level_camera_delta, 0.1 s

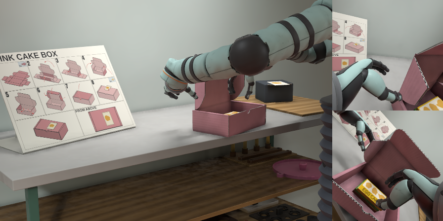R 228 269 1601, -15 98 8, -74 -17 65, 44, tips 13 11 104, 18 68 105, 3 67 105. L 55 267 1568, 55 57 61, 75 -1 -66, 61, tips 13 -2 104, 18 -76 105, 4 -77 105. Base. Camera 385, 0 20 98, 100 2 0

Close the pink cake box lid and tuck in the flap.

R500500500500500500501t500500500i500500500m500499500 L520502510500499500487t500491500i500510500m500508500 B500500500
